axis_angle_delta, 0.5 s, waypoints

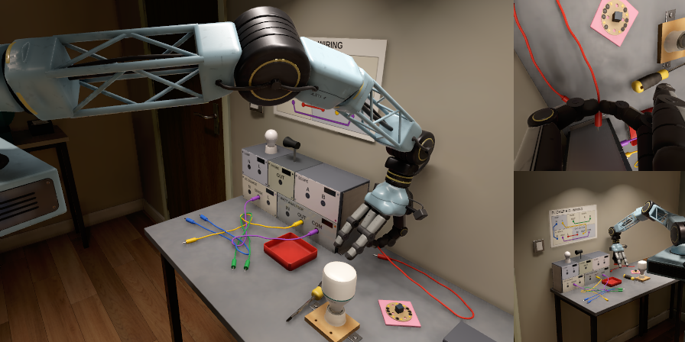R 777 -424 83, -18 10 -98, -85 48 20, 0, tips 0 -12 158, 30 104 173, 0 8 160, -30 96 176. Base. Camera -19 -688 620, 71 59 -38, 64 -77 -1

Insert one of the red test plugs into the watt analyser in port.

position: -0.1 0.6 12.2; rotation: 0.09 0.20 0.97 4.2; thumb: 0.0 1.1 -0.6; index: 0.0 0.4 -0.2; middle: 0.0 -1.7 -1.1; ring: 0.0 -0.2 0.0
base: 0.0 0.0 0.0
